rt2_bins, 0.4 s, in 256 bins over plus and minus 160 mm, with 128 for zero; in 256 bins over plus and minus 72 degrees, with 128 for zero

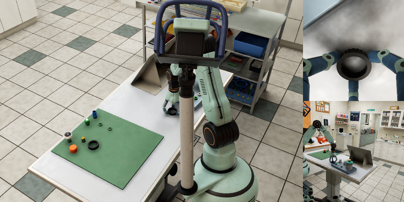R 400 -32 16, 0 0 -100, -80 60 0, 50, tips 0 -32 146, 29 17 146, -29 17 146. Base. Camera -721 733 1225, 67 -37 -64, -49 -87 0

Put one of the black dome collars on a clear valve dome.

0 134 118 173 127 128 128 192 128 128 128 128 128 128 128 128 128 128 128 128
